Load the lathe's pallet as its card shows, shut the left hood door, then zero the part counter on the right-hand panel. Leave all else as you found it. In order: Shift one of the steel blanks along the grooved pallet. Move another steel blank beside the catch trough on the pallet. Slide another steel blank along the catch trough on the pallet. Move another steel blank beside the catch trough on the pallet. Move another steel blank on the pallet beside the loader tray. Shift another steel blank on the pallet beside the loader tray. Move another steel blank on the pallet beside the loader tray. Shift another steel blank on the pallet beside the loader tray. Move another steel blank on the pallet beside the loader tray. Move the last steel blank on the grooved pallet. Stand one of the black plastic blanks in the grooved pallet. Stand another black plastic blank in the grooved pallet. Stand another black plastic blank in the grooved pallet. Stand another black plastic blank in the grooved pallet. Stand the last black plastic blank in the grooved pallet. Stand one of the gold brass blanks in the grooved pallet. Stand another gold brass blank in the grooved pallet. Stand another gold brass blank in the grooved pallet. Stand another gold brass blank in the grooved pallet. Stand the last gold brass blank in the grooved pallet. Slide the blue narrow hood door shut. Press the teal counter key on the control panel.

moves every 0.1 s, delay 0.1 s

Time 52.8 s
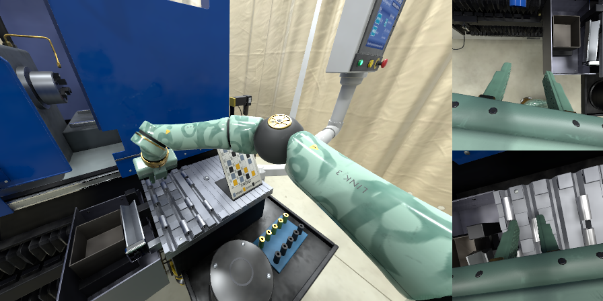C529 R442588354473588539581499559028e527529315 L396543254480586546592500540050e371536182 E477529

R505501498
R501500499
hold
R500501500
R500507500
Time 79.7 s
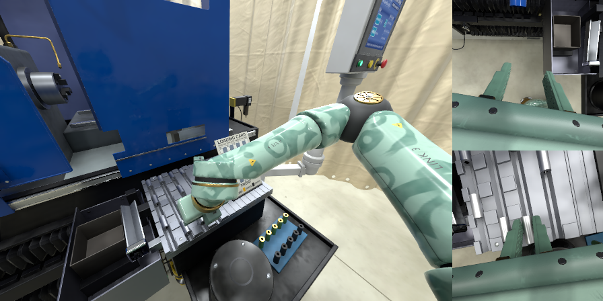C529 R480588321473589538581500559017e562520319 L396543255480586546592500540050e371536182 E477529

R472495537
R467500546
R464503551
R464503552
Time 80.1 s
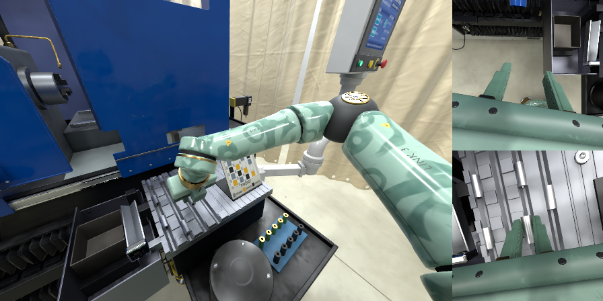C529 R468587337474589537581499558017e552523320 L396543255480586546592500540050e371536182 E477529

R465503549
R469503544
R477502533
R486501521
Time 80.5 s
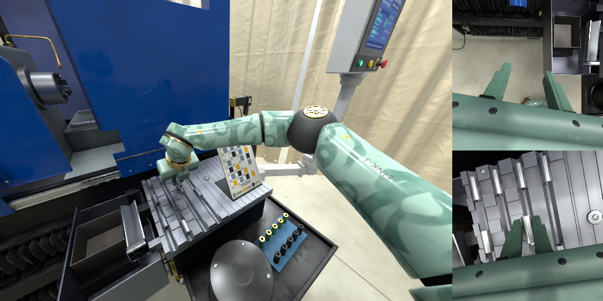C529 R455589357474589537581499559017e538529319 L396543255480586546592500540050e371536182 E477529

R493499510
hold
hold
hold
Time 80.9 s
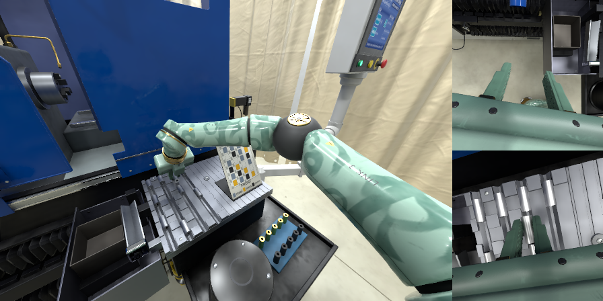C529 R452589361473589538581499559017e535530318 L396543255480586546592500540050e371536182 E477529

R500506500
R500513500501501500500
R501514500
R501510499
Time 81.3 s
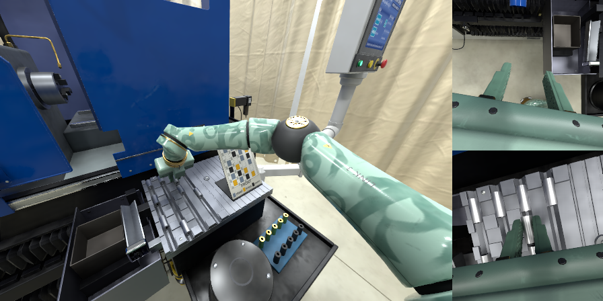C529 R452593361474588539581499558017e535532319 L396543255480587546592500540050e371536182 E477529

R501505499
R501502500500500500511
R500500500
hold
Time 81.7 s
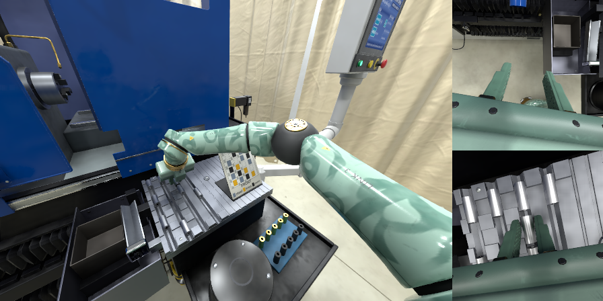C529 R452595361474588539581499558028e535533319 L396543255480586546592500540050e371536182 E477529

hold
R501499499
R501495499
R502490498
R506484490498502501500
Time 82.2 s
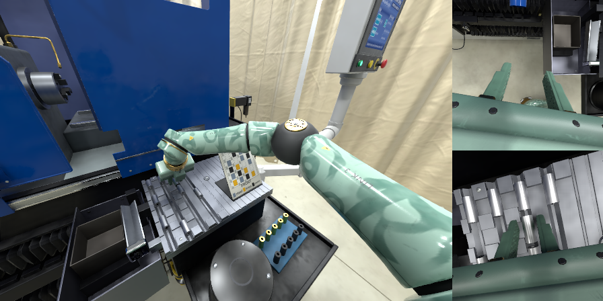C529 R452593360474588539582499558028e536532319 L396543255480587546592500540050e371536182 E477529

R513481478494505502503
R524481463490508504500
R532482450487511505500e542488505
R538483444485513505500
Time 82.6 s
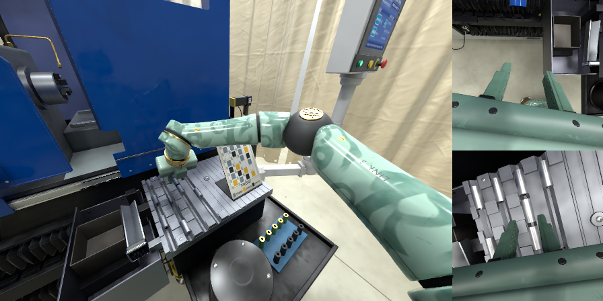C529 R461586347473591531587510548031e548526320 L396543255480587546592500540050e371536182 E477529

R540485445484514505500
R546490455483515506500
R553496470482515506500
R562502485480516507500
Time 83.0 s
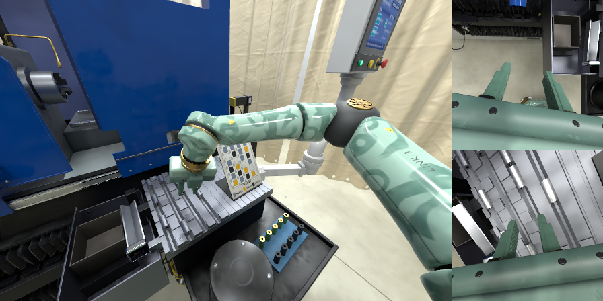C529 R477581329470594518593525528031e570526320 L396543255480586546592500539050e371536182 E477529

R566505495480517507500
R567507500479518507500
R568507501479518508500
R569506502479518508500
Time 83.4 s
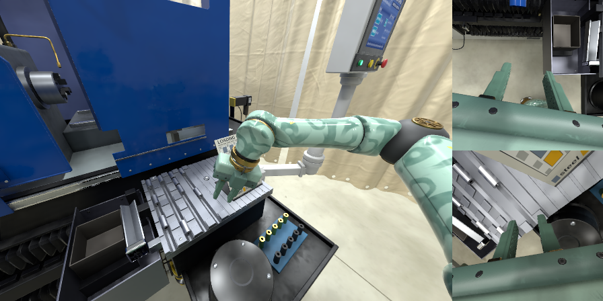C529 R504583328462592499592538495031e600536311 L396543255480586546592500539050e371536182 E477529

R569506502479518507500
R568506502480518507500
R567507502480518508500
R564510503479518508500
